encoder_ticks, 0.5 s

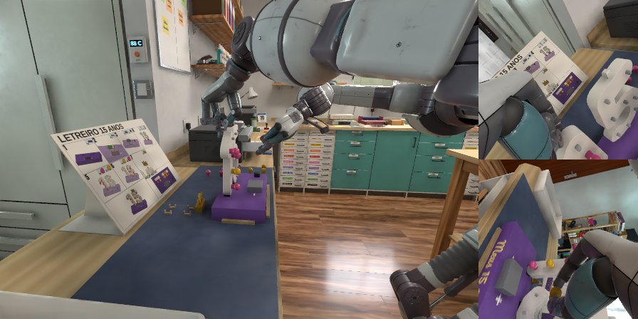R joints 127 50 -97 130 35 -49 17, 701 -32 181, 72 -9 -69, 26 95 15, 5, tips 21 40 153, 24 76 155, 9 56 78. L joints 129 40 -84 98 76 -69 36, 819 71 250, 1 0 -100, -91 42 -1, 0, tips 30 -54 100, 26 -60 154, 8 -55 93. Torso joints 391. Base. Camera 683 716 354, 12 -96 -27, -99 -13 0
3492,2619,945,3532,2445,1491,2246,5,21,40,153,24,76,155,9,56,78,3512,2504,1090,3162,2915,1263,2458,0,30,-54,100,26,-60,154,8,-55,93,391,0,0,2048

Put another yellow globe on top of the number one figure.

3482,2498,922,3504,2123,1487,2146,0,22,52,150,25,65,152,9,56,78,3516,2504,1092,3163,2917,1260,2459,0,30,-55,100,26,-59,154,8,-55,93,386,0,0,2048
